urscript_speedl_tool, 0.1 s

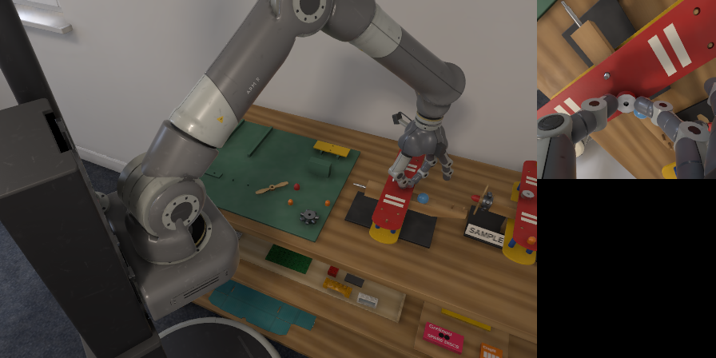R 360 710 774, 0 100 0, 90 0 43, 18, tips 0 -22 175, 30 99 175, 0 19 177, -30 99 175. Base. Camera 1636, -1 67 74, 100 2 0

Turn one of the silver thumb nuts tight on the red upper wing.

speedl(in_tool([0.000, 0.000, 0.000, 0.00, 0.00, 0.00]), a=5)
rq_move(249)
set_thumb([0.000, -0.056, 0.019])
set_index([0.000, 0.000, 0.000])
set_middle([0.000, 0.080, 0.050])
set_ring([0.000, 0.000, 0.000])
set_base([0.000, 0.000, 0.00])
